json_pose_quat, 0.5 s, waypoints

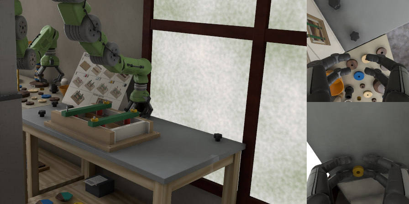R 585 -59 777, 2 5 -100, -97 25 0, 24, tips 18 -20 129, 18 20 129, -18 20 129, -18 -19 129. L 406 420 893, 0 -1 -100, -89 45 0, 33, tips 18 25 130, 18 -24 131, -18 -23 130, -18 24 131. Base. Camera -745 -1381 1333, 71 66 -24, 69 -73 4
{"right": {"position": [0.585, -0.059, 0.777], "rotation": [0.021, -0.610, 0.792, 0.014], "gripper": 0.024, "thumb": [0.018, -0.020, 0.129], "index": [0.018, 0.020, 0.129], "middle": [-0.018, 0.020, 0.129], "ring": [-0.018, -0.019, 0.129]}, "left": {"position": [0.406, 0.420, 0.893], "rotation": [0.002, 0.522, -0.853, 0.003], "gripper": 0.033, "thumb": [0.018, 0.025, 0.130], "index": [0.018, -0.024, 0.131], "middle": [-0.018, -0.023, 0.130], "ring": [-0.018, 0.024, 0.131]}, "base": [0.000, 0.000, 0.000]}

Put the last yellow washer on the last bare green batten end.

{"right": {"position": [0.585, -0.059, 0.775], "rotation": [0.023, -0.611, 0.792, 0.014], "gripper": 0.014, "thumb": [0.018, -0.016, 0.129], "index": [0.018, 0.015, 0.127], "middle": [-0.018, 0.014, 0.128], "ring": [-0.018, -0.013, 0.127]}, "left": {"position": [0.406, 0.419, 0.893], "rotation": [0.001, 0.520, -0.854, 0.000], "middle": [-0.018, -0.024, 0.130], "ring": [-0.018, 0.023, 0.130]}, "base": [0.000, -0.001, 0.000]}
